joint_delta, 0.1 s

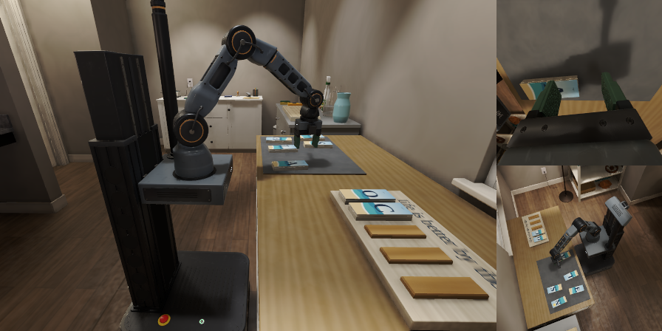R joints -20 28 101 5 51 95, 494 171 891, -1 7 -100, 98 21 0, 68. Torso joints 435. Base. Camera 298 -788 1183, -5 92 -38, 100 5 -1

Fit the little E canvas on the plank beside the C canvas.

R447515476500512459500 B500500500
